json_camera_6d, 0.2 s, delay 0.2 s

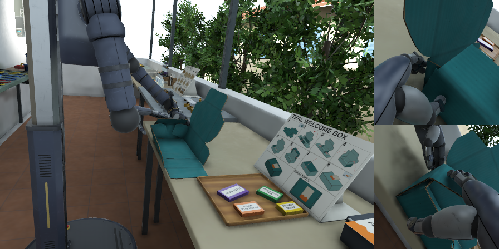R -170 27 1154, 35 93 11, 79 -36 50, 96, tips 47 29 121, 26 141 100, 10 156 99, -16 145 98, -40 123 85. L -50 23 1268, -26 65 -71, -96 -18 19, 64, tips 17 -41 119, 12 -121 113, -2 -118 123, -15 -122 115, -32 -112 97. Base. Camera 1234, 11 -95 -28
{"right": {"position": [-0.170, 0.027, 1.154], "rotation": [-0.501, 0.084, 0.861, 0.790, -0.362, 0.495], "gripper": 0.096, "thumb": [0.047, 0.029, 0.121], "index": [0.026, 0.141, 0.100], "middle": [0.010, 0.156, 0.099], "ring": [-0.016, 0.145, 0.098], "little": [-0.040, 0.123, 0.085]}, "left": {"position": [-0.050, 0.023, 1.268], "rotation": [-0.002, -0.735, -0.678, -0.965, -0.178, 0.195], "gripper": 0.064, "thumb": [0.017, -0.041, 0.119], "index": [0.012, -0.121, 0.113], "middle": [-0.002, -0.118, 0.123], "ring": [-0.015, -0.122, 0.115], "little": [-0.032, -0.112, 0.097]}, "base": [0.000, 0.000, 0.000]}

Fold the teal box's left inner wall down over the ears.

{"right": {"position": [-0.155, 0.028, 1.158], "rotation": [-0.500, 0.083, 0.862, 0.792, -0.359, 0.494], "gripper": 0.096, "thumb": [0.046, 0.029, 0.122], "index": [0.027, 0.141, 0.100], "middle": [0.010, 0.156, 0.098], "ring": [-0.017, 0.144, 0.100], "little": [-0.040, 0.123, 0.085]}, "left": {"position": [-0.057, 0.022, 1.265], "rotation": [-0.038, -0.747, -0.664, -0.963, -0.151, 0.225], "gripper": 0.063, "thumb": [0.017, -0.041, 0.119], "index": [0.011, -0.121, 0.113], "middle": [-0.001, -0.117, 0.124], "ring": [-0.014, -0.122, 0.115], "little": [-0.032, -0.112, 0.097]}, "base": [0.000, 0.000, 0.000]}
